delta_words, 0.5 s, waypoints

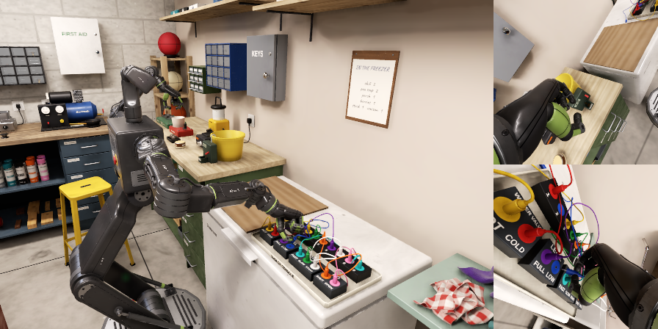R 167 605 908, 29 82 -49, 87 -1 50, 1, tips 18 34 106, 19 55 108, 7 45 62, -11 43 56, -22 42 51. L -395 313 1710, -1 100 2, -100 -1 1, 11, tips 18 -28 106, 17 -66 108, 6 -43 74, -10 -40 66, -21 -39 59. Base. Camera 686, 0 34 94, 100 0 0

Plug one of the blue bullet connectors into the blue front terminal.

R right 1 down 12 away 2 tipaway 0 close 1t501507496i502493495m500499501r500500500l500500500 L right 0 open 1t500500500i500500500m499500501r500500500l499500500 B500500500
